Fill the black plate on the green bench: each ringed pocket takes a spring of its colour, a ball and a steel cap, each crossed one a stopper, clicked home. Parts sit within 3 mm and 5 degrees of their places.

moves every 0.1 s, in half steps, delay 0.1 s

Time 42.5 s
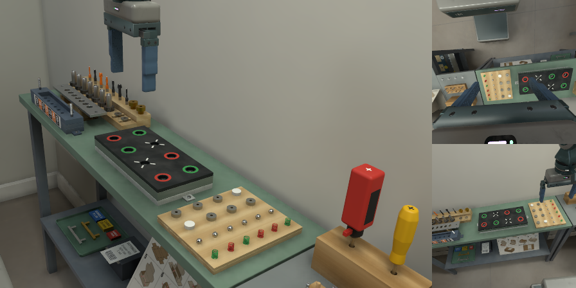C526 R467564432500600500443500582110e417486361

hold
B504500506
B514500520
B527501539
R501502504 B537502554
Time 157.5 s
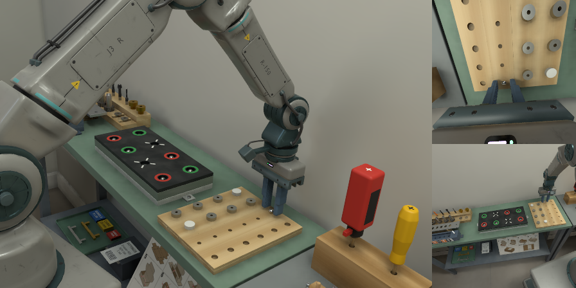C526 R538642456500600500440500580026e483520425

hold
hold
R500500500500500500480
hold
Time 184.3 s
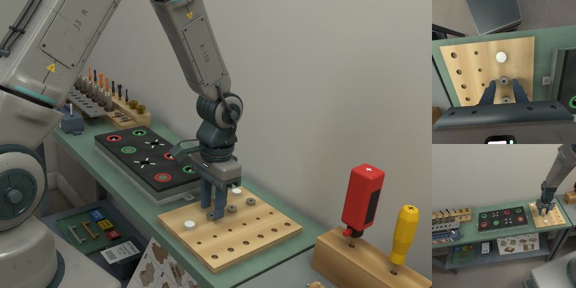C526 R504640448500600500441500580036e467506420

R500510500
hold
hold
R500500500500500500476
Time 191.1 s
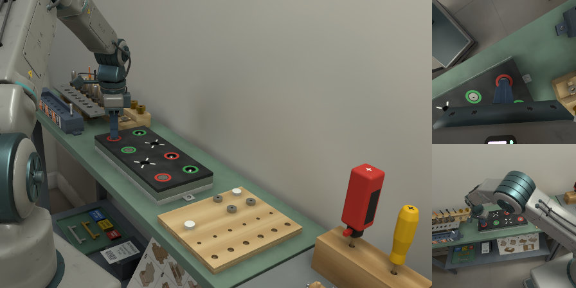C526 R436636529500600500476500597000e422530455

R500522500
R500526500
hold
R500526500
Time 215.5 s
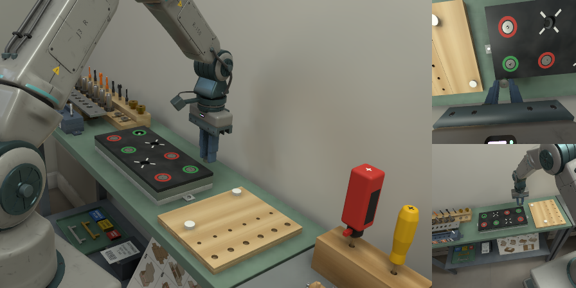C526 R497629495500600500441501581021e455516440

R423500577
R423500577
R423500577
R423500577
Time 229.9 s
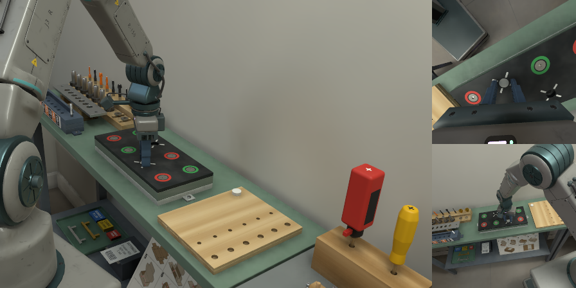C526 R462635495500600500476500597029e436512440

hold
hold
hold
R502504499
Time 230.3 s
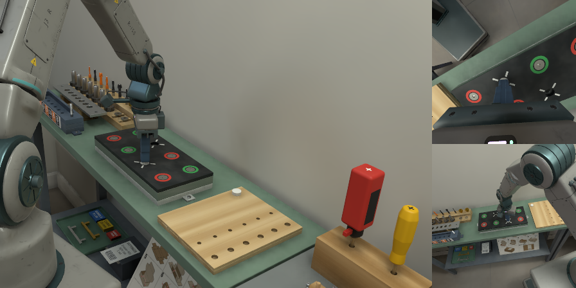C526 R462634495500600500476500597000e435511440

R502510499
R500516500
R500518500
R500522500
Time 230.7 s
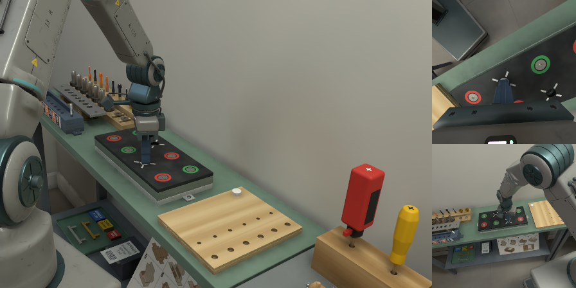C526 R463636495500600500476500597000e436512440

R500526500
hold
R498526501
hold
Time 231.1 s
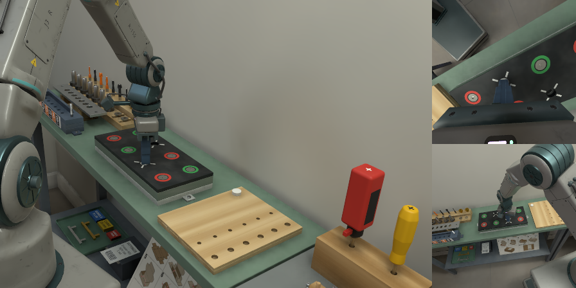C526 R463636495500600500476500597000e436512441

hold
R497516499
R500506500
R503490498
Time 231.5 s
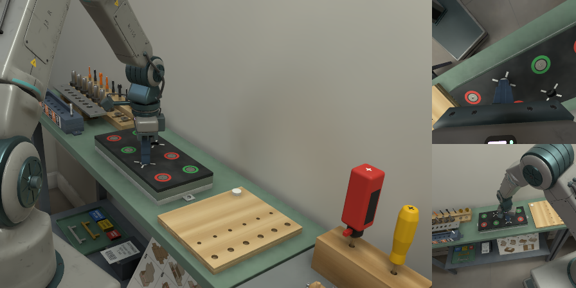C526 R463636495500600500476500597000e436512440

R513474494500496500536
R538470486500492500500
R565478477500488500500
R586490472500484500500
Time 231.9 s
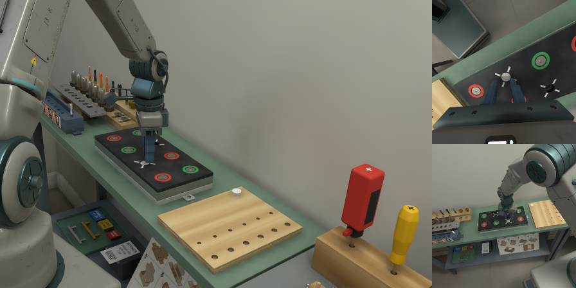C526 R468631493500600500472500596036e440509437

R594496467501480502500
R599500466500480500500
R601500467500480500500
R598500469500480500500
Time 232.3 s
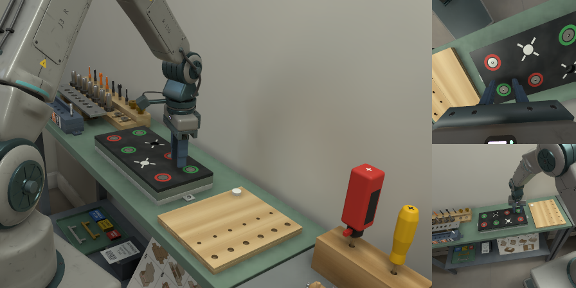C526 R489631485500600500458500591036e453510434

R597500467500482500500
R594502467500482500500
R586506469500482500500
R568512478500486500500
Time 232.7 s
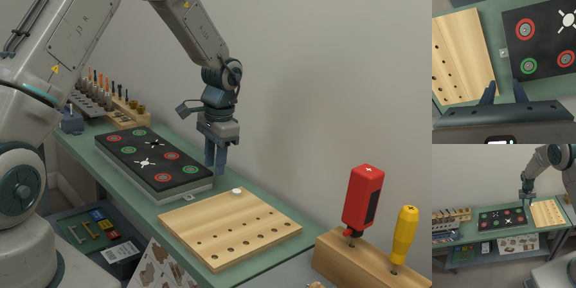C526 R510631478499600500446500584036e465513431

R549518484501490497500
R527522491
R511522496500498500500
R503514501
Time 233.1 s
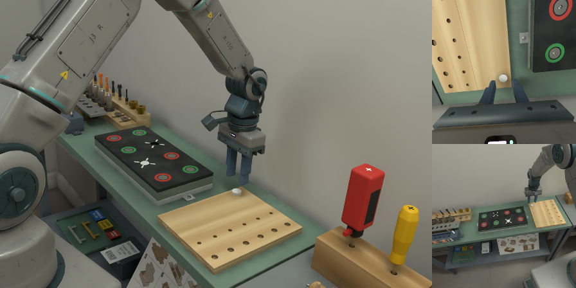C526 R519635475500600500441500580036e471516431

R500508500
hold
hold
hold
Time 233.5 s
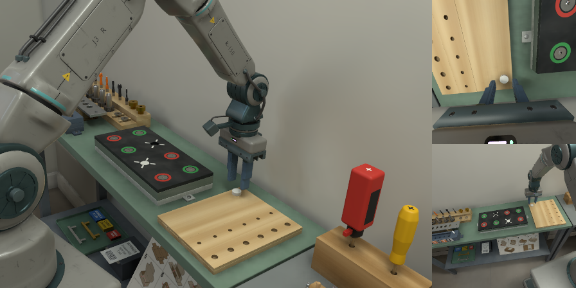C526 R519636475500600500440500580036e471517432

R498508501
R500518500
R500522500
R500520500
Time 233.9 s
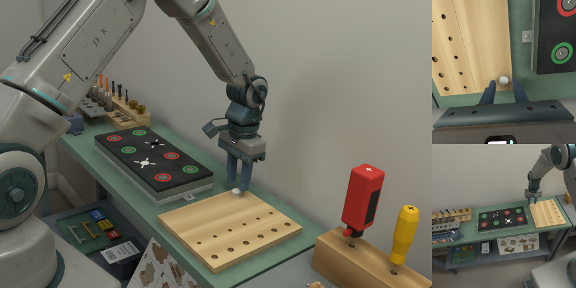C526 R519638475500600500440500580036e471518432

R500514500
R500510500
hold
hold
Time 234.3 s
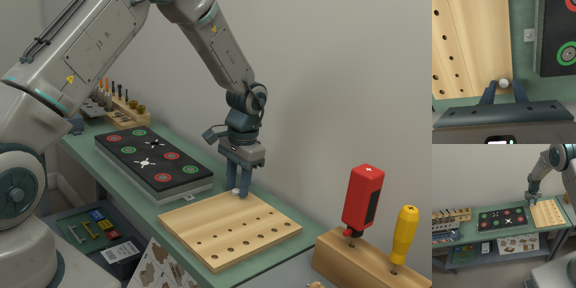C526 R519642475500600500440500580036e473520434

R500498500500500500476
hold
hold
hold
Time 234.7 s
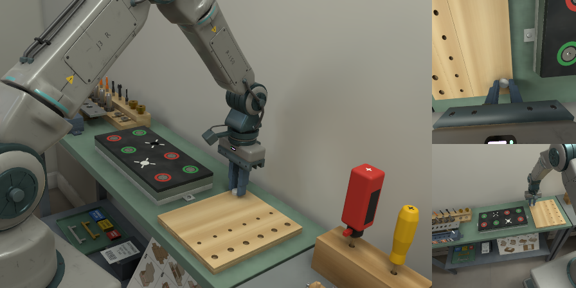C526 R519642475500600500440500580020e472520434

hold
hold
R499490498
R498478501
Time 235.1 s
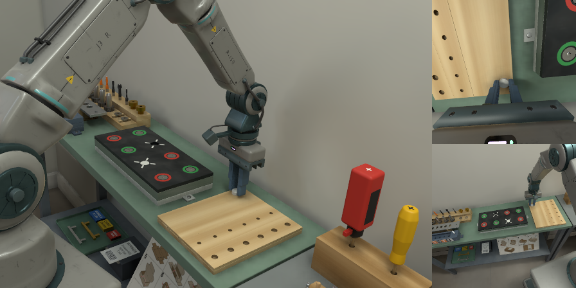C526 R519641475500600500440500580020e472519433

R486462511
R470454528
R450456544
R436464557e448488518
